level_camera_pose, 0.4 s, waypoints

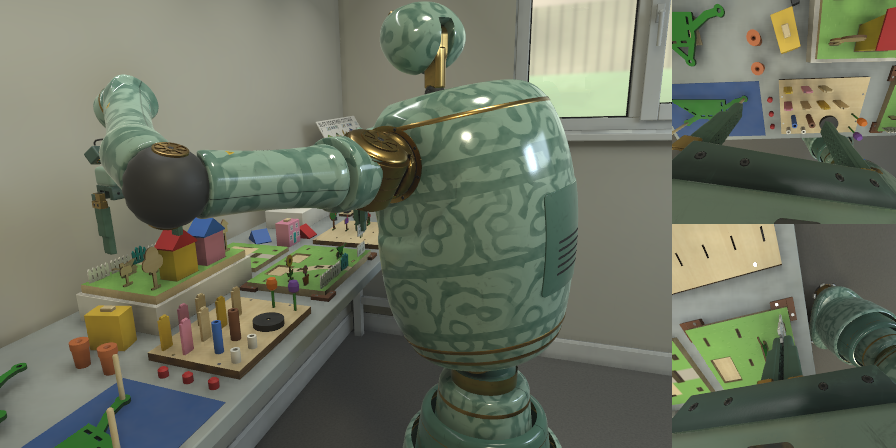R 49 340 1270, 0 100 1, 92 0 -39, 3. L -322 213 791, 0 100 0, 62 0 79, 110. Base. Camera 420, -1 25 97, 100 5 0
R512585568500600501592500461003 L419553448500600500562500579110 B500500500

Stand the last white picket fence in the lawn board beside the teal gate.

R506587554500600500592500461000
